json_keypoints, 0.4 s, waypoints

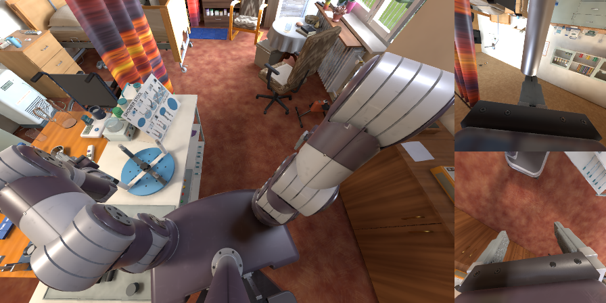R 204 -419 395, -1 0 -100, 85 53 -1, 94. L 420 490 436, 75 67 4, -67 75 0, 0. Base. Camera 6 -18 928, 48 -14 -87, -27 -96 0
{"right": {"points": [204.7, -418.7, 514.8, 155.3, -448.8, 395.3, 251.8, -388.2, 394.4]}, "left": {"points": [330.3, 410.2, 431.1, 413.2, 497.5, 435.6, 426.5, 482.6, 435.6]}, "base": [0.0, 0.0, 0.000]}

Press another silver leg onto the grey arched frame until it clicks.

{"right": {"points": [203.8, -419.6, 514.4, 154.4, -449.6, 394.8, 250.9, -389.0, 394.0]}, "left": {"points": [280.6, 413.5, 454.8, 316.8, 530.2, 438.7, 365.5, 500.8, 435.7]}}
